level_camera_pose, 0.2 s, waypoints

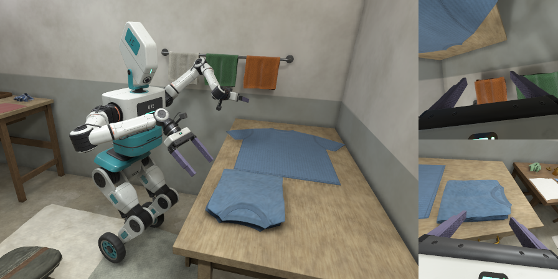R -14 499 938, 67 65 -37, -49 0 -87, 128. L 195 394 1662, 52 31 79, -83 0 55, 128. Base. Camera 1432, 1 38 93, 100 -3 0
R496625485567565463451500413128 L549598666552531579417500555128 B500500500

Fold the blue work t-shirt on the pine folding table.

R496625485567564463451500413128 L549598666552531579416501555128 B556501520
